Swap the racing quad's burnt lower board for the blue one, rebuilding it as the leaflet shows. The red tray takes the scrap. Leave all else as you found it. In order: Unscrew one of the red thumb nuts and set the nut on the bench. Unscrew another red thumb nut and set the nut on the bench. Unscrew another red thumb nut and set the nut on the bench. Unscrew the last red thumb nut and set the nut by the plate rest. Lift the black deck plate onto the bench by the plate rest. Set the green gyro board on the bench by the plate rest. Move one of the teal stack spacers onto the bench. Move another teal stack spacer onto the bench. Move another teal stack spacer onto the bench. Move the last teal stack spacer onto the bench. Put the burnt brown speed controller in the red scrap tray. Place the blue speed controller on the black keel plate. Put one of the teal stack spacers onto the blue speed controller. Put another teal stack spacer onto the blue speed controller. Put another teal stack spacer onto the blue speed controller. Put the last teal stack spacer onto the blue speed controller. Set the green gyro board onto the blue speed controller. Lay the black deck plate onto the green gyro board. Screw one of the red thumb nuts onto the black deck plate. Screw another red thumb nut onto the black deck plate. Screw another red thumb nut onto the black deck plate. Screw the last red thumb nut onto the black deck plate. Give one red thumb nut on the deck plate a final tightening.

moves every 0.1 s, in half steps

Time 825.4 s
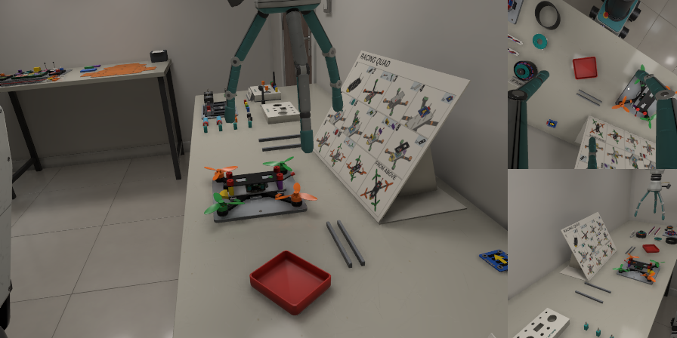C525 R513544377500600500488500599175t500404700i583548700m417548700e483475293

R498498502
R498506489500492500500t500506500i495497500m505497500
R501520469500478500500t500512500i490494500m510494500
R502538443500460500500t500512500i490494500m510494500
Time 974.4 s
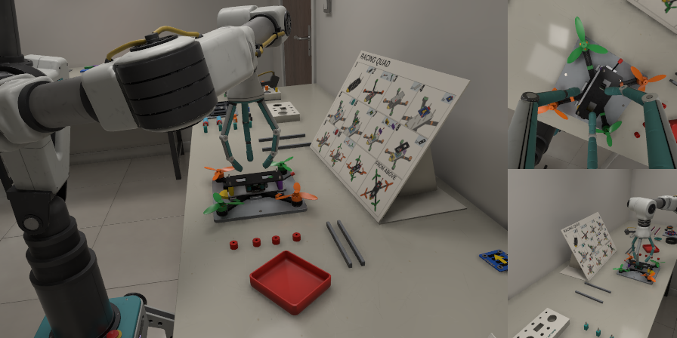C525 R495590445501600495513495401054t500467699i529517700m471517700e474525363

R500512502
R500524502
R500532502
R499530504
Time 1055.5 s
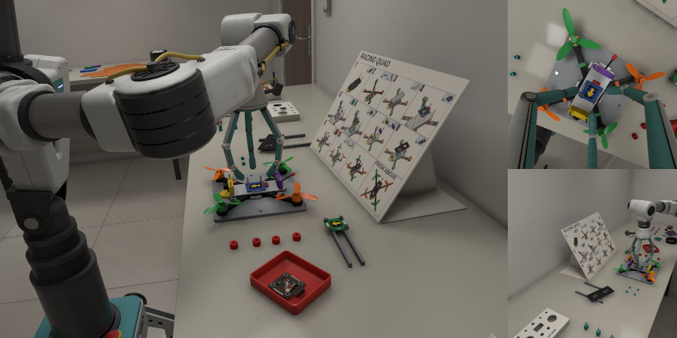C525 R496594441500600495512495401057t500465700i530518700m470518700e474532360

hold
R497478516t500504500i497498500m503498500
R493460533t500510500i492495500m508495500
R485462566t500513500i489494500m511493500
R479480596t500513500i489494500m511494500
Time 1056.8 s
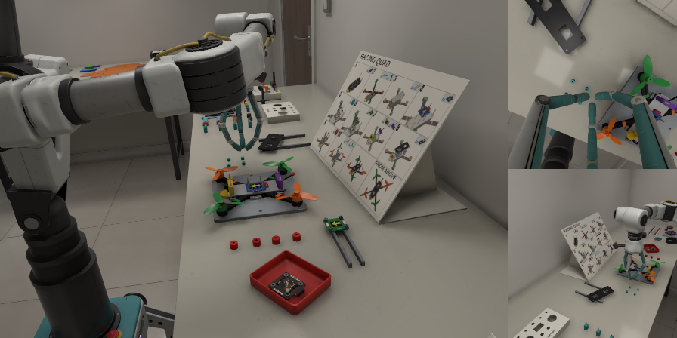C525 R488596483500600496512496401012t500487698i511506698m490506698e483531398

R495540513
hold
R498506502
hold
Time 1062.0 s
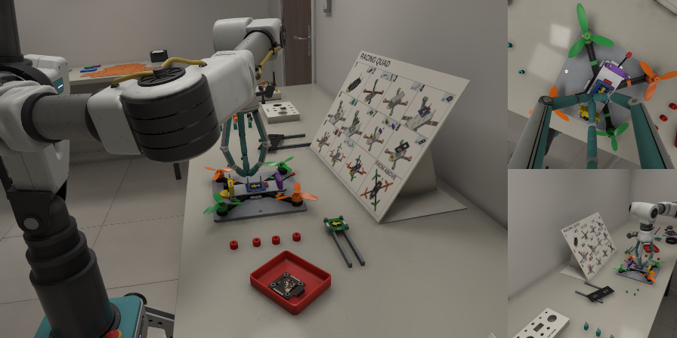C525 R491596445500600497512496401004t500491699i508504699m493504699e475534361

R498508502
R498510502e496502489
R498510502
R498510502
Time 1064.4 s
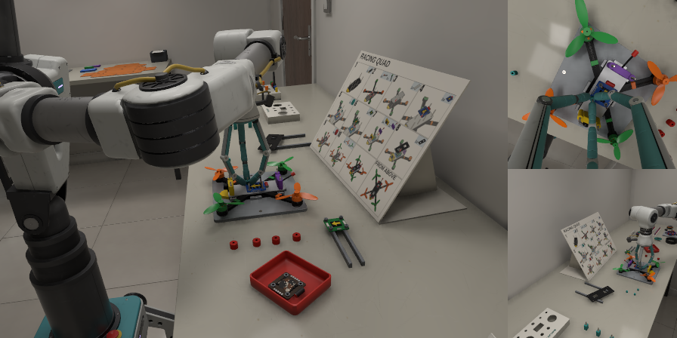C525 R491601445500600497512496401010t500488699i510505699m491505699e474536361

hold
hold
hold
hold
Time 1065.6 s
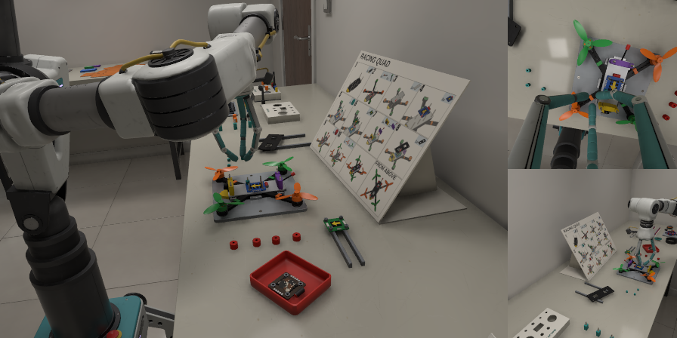C525 R488589455499600497477497403016t500486699i513507699m488507700e477530368

R455508623500576500500
R454516625500578500500e524494608
R456526619500576500500
R460538606500572500500
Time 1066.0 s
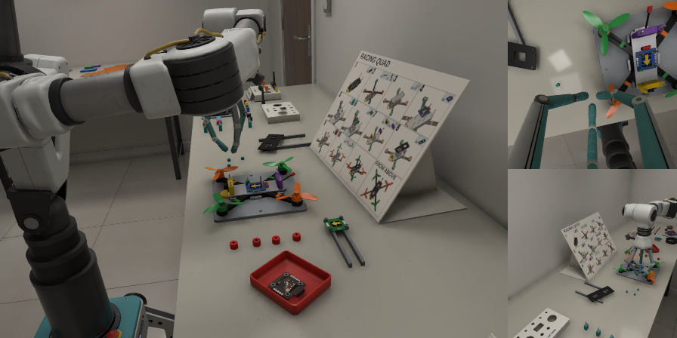C525 R480592476498600497437496423017t500485699i513507699m488507700e482528388

R472552574502558498500
R483556541502540498500
R493542515502522500500
hold
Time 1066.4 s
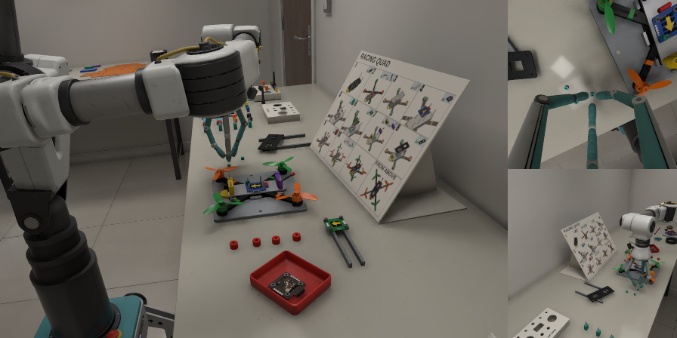C525 R478601483497600498421497439017t500485699i513507699m488507700e483532396

hold
R498500502
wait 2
R496512501
R496524501498500498500
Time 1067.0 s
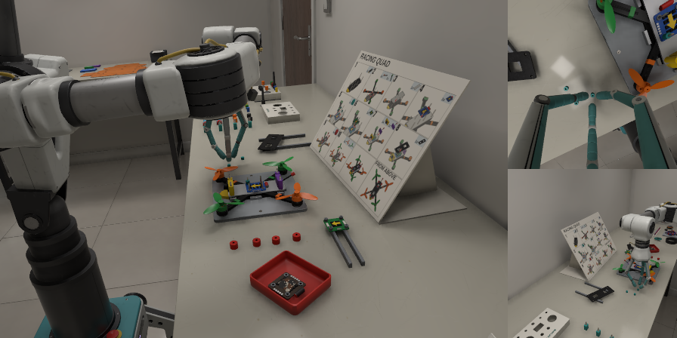C525 R478601483497600498420497440017t500485699i513507699m488507700e483533396

R496532501
R498530502
R498518502
R498508502
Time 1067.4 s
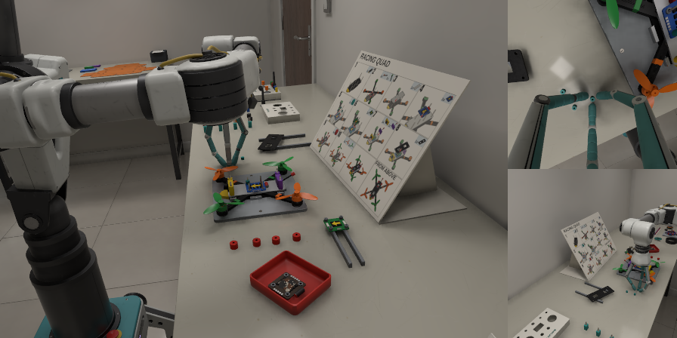C525 R477607483498600498420497440017t500485699i513507699m488507699e483535396

hold
hold
Rt500504500i497498500m504498500
hold
Ri497498500
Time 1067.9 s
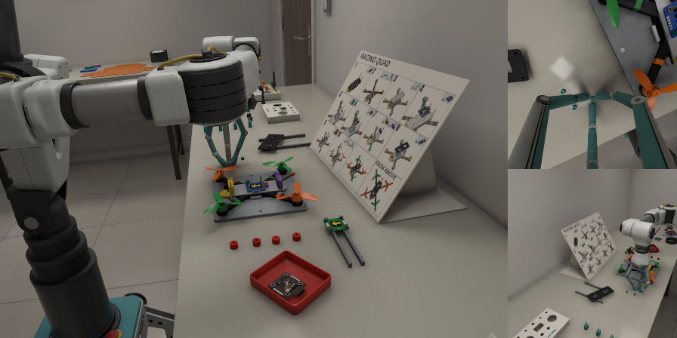C525 R477607483498600498420497440011t500488699i511506699m490506699e483535396

Rt500504500i497498500m504498500
Ri497498500m504498500
Rt500504500i497498500m504498500
Rt500501499i497499499m502498499
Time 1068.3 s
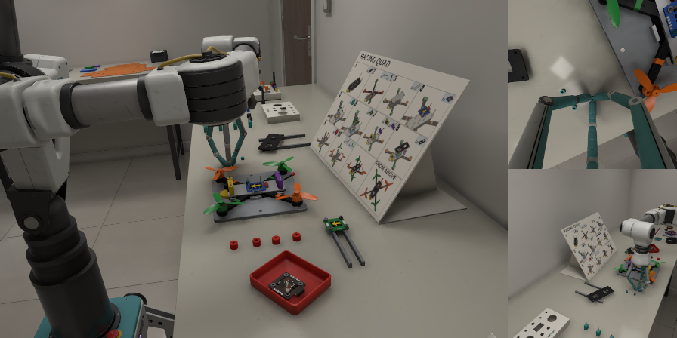C525 R477607483498600498420497440006t500491699i509505700m493505700e483535396

Rt500505498i492496497m507495497
hold
Rm508496497
hold
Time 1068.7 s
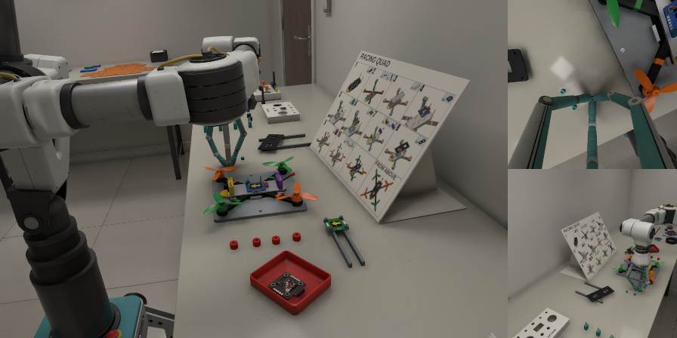C525 R477607483498600498420497440004t500492699i508505699m493504699e483535396

Ri494496497
hold
hold
R498478502
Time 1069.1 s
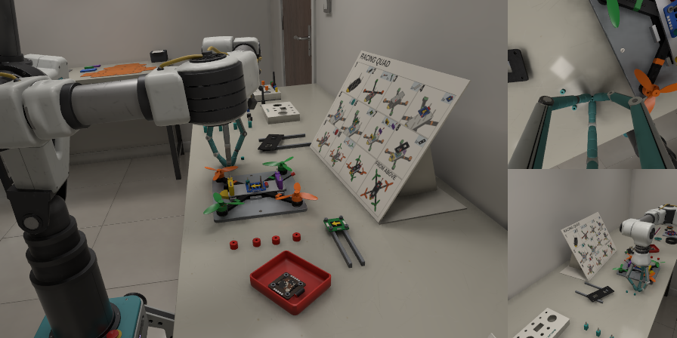C525 R477607483498600498420497440004t500492699i508504699m493504699e483535396

R498452498
R503424484
R510412465
R519428432
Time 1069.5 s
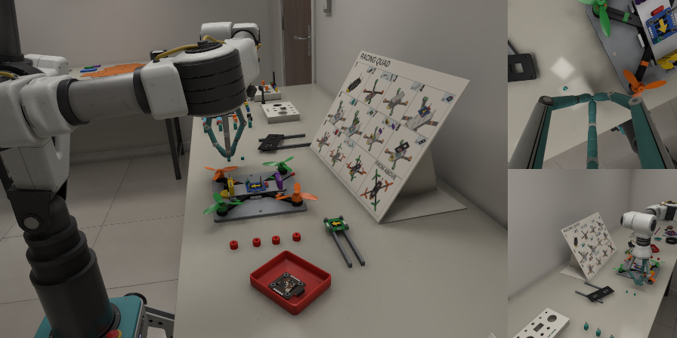C525 R478597481498600498420497440004t500491699i508504699m493504699e482530394

R529448404
R535470385
R539478378
R539482378
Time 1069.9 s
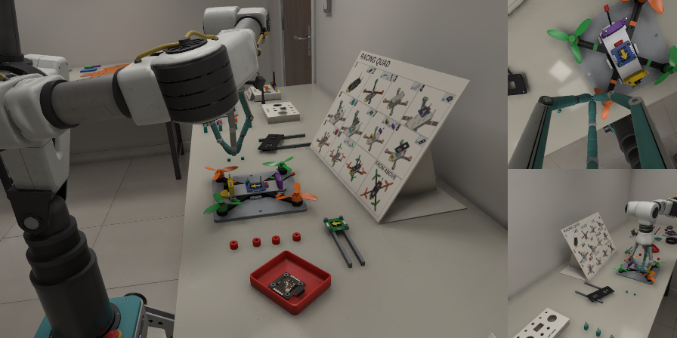C525 R484590463498600498420498440004t500491699i508504699m493504699e479528376

R537486379
R535496385e459506397
R531510394e459510407
R523528425
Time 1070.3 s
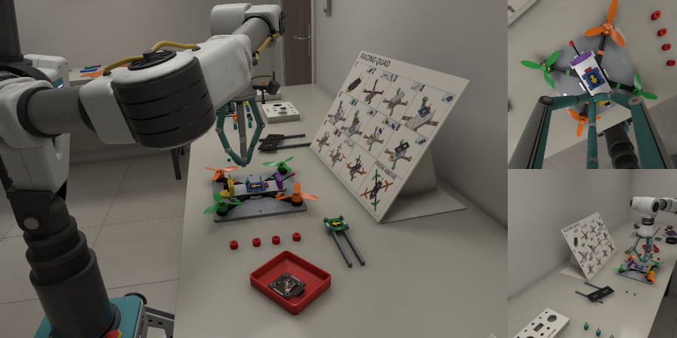C525 R491589443498600498420498440004t500491699i508504699m493504699e473529358

R511540457
R505534487
R500518500
hold
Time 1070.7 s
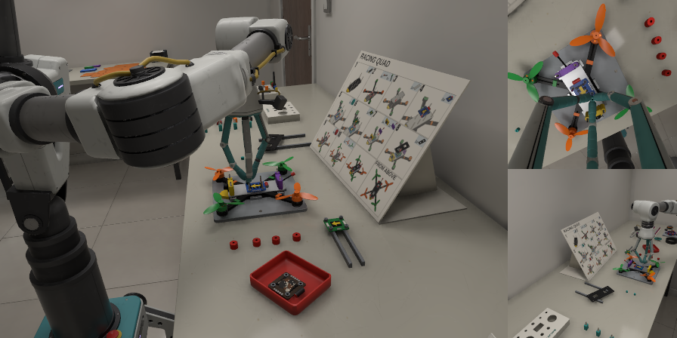C525 R492595437498600498420497440004t500491699i508504699m493504699e471532354

hold
hold
hold
R498500502500500502500
R500502502t500505498i494495498
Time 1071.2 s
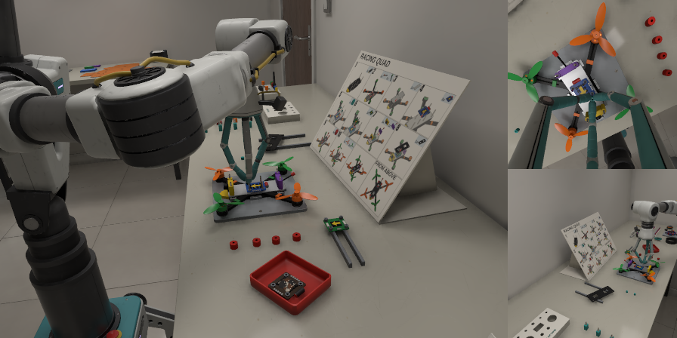C525 R492595437498600498420497440004t500491699i508504699m493504699e471532354

R500506502
R498510502
R498510502
R498510502
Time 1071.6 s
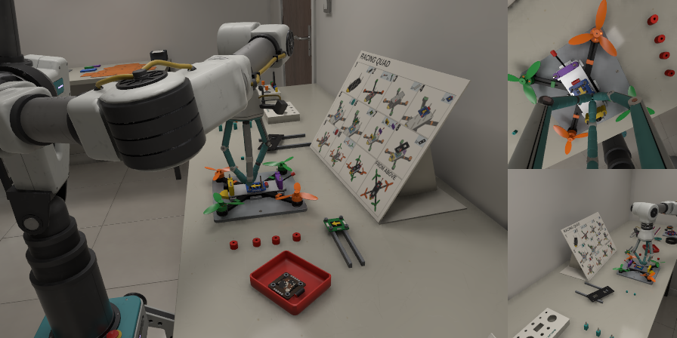C525 R492597437497600498420496440004t500492699i509504699m494504699e471533354

R498510502
R498512502
R498512500
R498512500
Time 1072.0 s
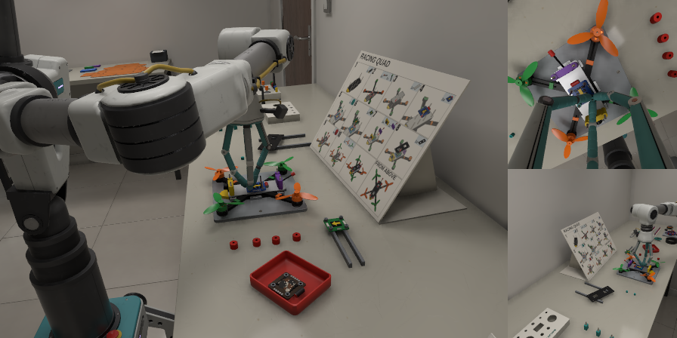C525 R492600437497600498420496440004t500492699i508504699m494504699e471534354

R498510502
R498510502
Ri493497498m506495498
R498498502
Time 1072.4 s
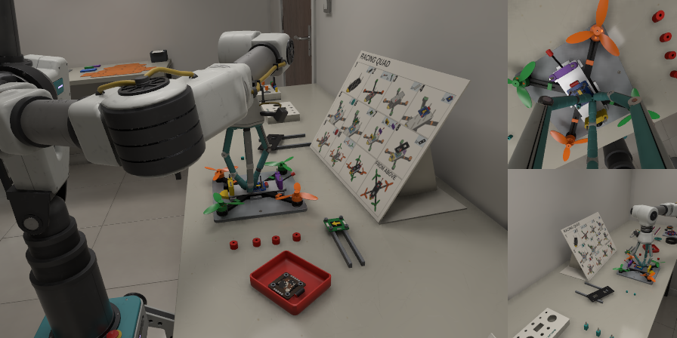C525 R492601437497600498420496440004t500491698i508504699m494504699e471535354

hold
hold
hold
hold
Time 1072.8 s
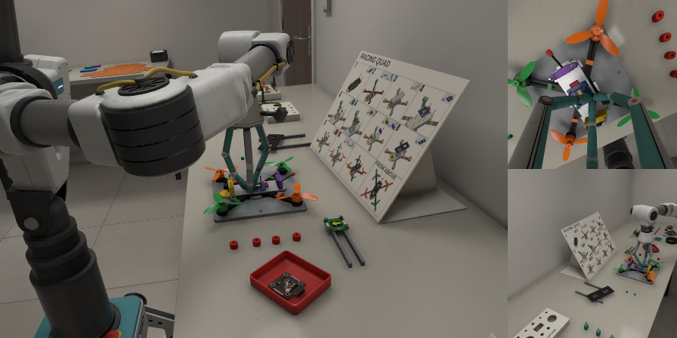C525 R492601437497600498420496440004t500491698i508504699m493504699e471535353

hold
Rt500505499i494496497
Rt500502500i497498499m503498499
Rt500500499i500501500m499500500
Rt500499500i501501500m499501500
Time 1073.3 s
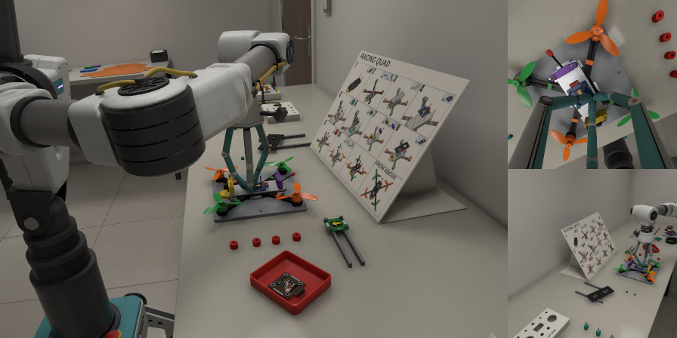C525 R492601437497600498420496440005t500491699i508505699m493504699e471535353

Rt500498500i501501500m498501500
Rt500498500i502501500m498501500
Rt500496500i503501500m497502500
hold
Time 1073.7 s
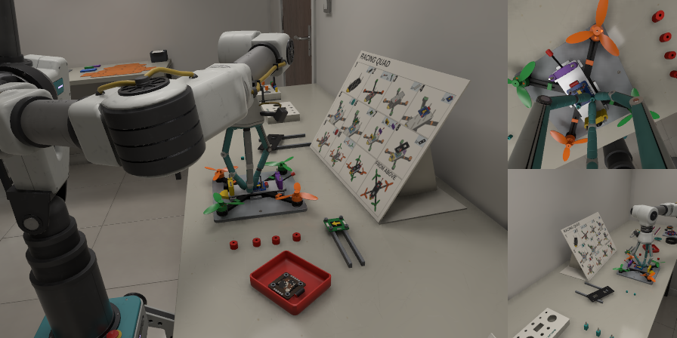C525 R492601437497600498420496440010t500489698i511506699m490505699e471535354

Rt500497500
Rt500498500
Rt500498500
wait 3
R498472502500504500500t500500501
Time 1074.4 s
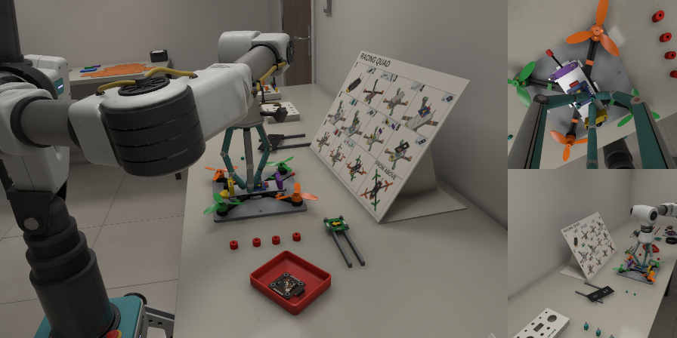C525 R492601437497600498420496440015t500485698i512506699m489506699e471535354

R499446506500510500500
R496426526500520500500t500501500i501501500m498501500
R492428554500530500500t500501500
R489450586500538500500
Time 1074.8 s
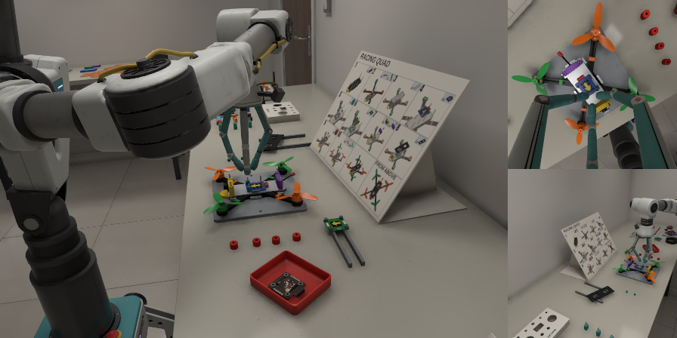C525 R492590442497600499413497450016t500486699i513507700m487507699e472530357

R487478608500542500500t500499501
R484498619500544500500
R483508625500544500500
R483510625500544500500e528492604
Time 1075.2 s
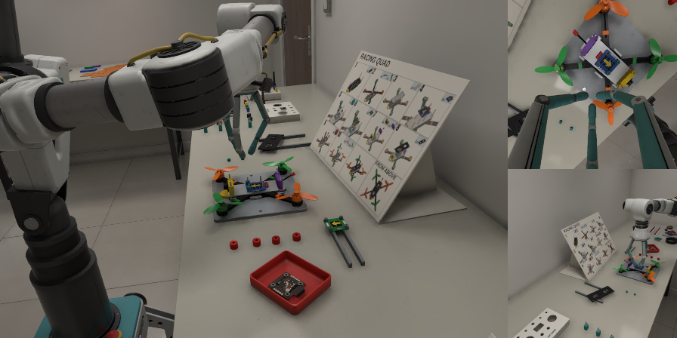C525 R490589462496600499404496474017t500485700i513507700m487507699e479528374

R483510625500542500500
R485508624502542498500
R486512622502542498500
R487522616502542498500
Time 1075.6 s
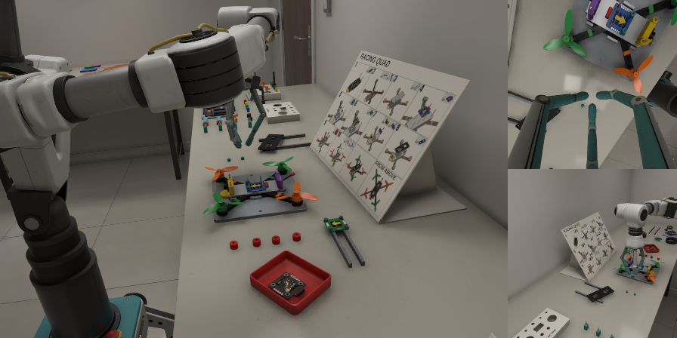C525 R488591483496600500400496499017t500485700i513507700m487507699e482527393

R486536601500540500500
R490548572500530500500
R493552540500520498500
R497538514502512498500
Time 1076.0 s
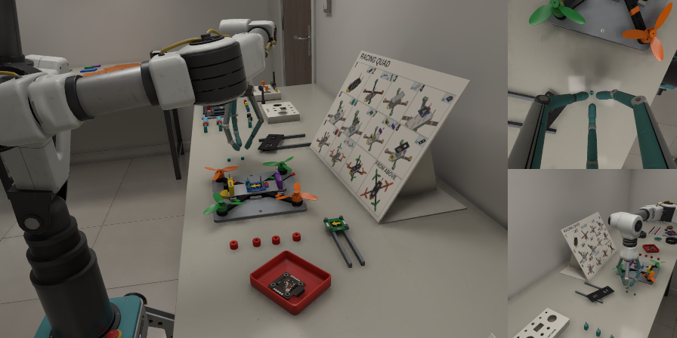C525 R486599495496600500401496516017t500485700i513507700m487507699e483530406

hold
hold
hold
R498500502
hold
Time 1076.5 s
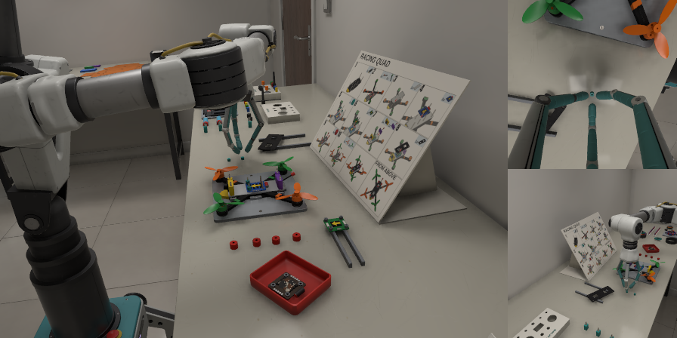C525 R486601495496600501402496518017t500485700i513507700m487507699e483531405

R498506502498498500500
R500518500
R500528500
R500532500
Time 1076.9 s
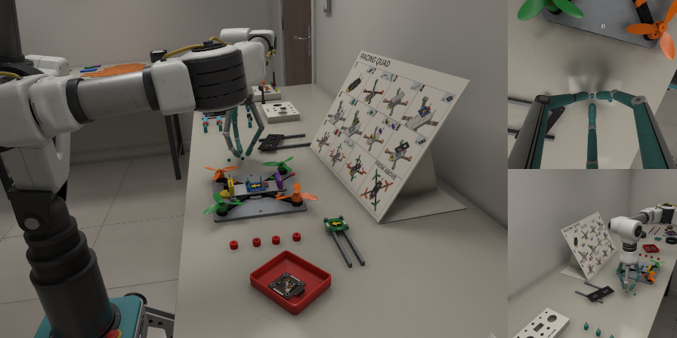C525 R486604494496600500402496517017t500485700i513507700m487507699e483533406

R498524502
R498512502
hold
hold
Rt500505500i495498500m504498500
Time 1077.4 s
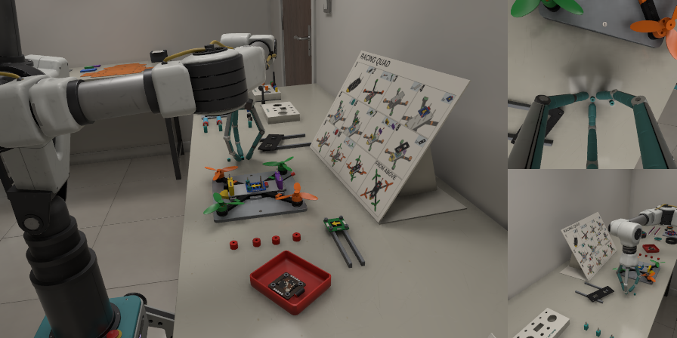C525 R486607494497600500402497517017t500485700i513507700m487507699e483534405

hold
Rt500505500i496497500
Rt500505500i496497500m504498500
Rt500505500i496497500
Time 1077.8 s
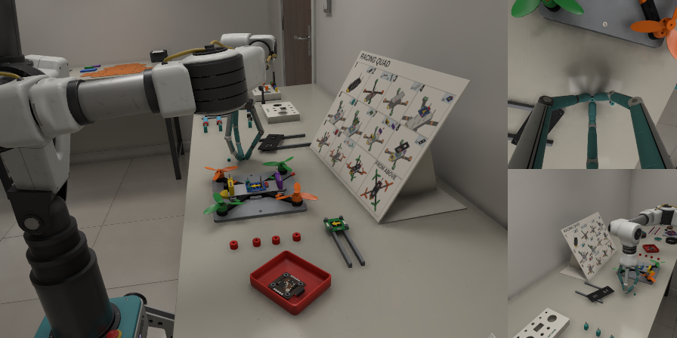C525 R487607494497600500402497517007t500491700i508505700m491505699e483534405

Rt500501500i499500500m500500501
Rt500504498i494497497m505497498
Rt500506497i491495496m508495496
hold
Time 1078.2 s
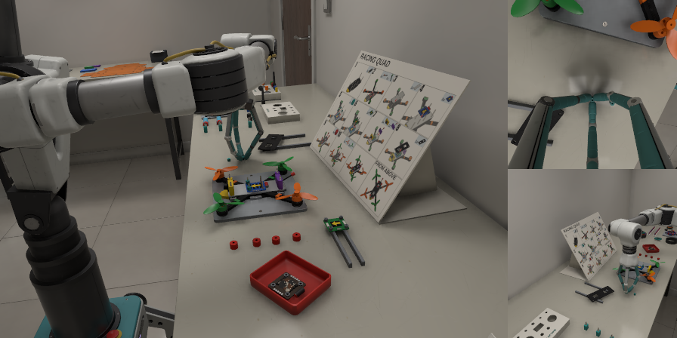C525 R487607494497600500402497517004t500492699i507504699m492505699e483534405

hold
R498478502
R498454500
R501424486
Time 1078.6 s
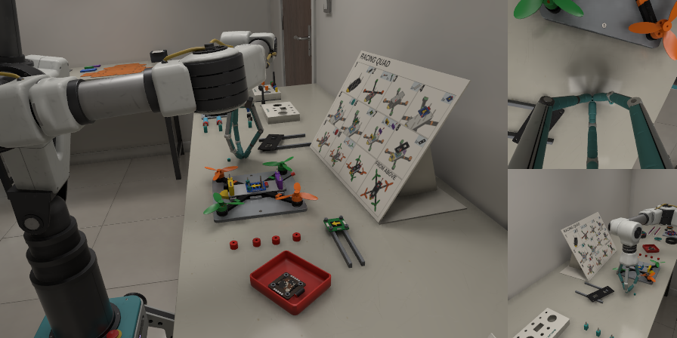C525 R486604494496600500402496517004t500492699i507504699m492505699e483533405

R505414466
R515428434
R522450407
R525472385
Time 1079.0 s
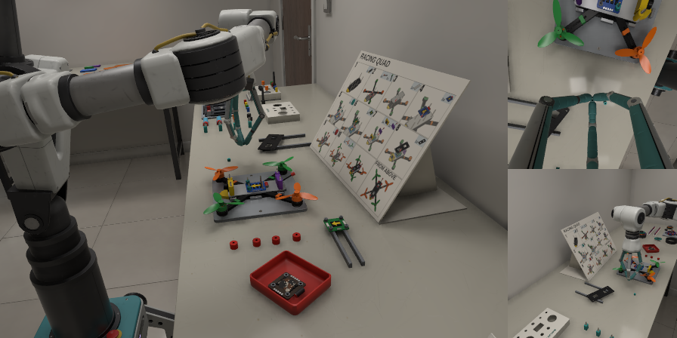C525 R489592485497600501402497517004t500492699i507504699m492505699e482527396

R527480377
R527484377
R529486377
R529486377
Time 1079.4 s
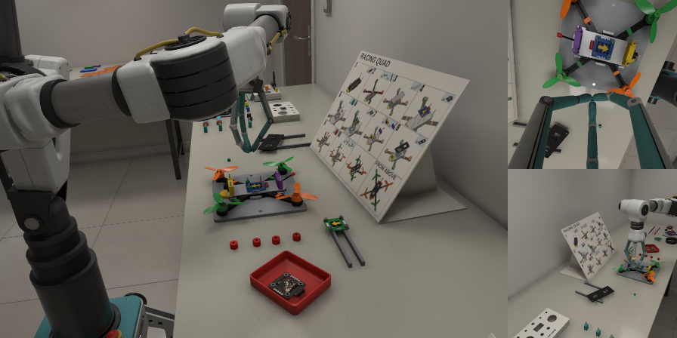C525 R494589464497600501402497517004t500492699i507504699m492505699e479527376

R528488379
R525498385e462504404
R523512396
R516530426
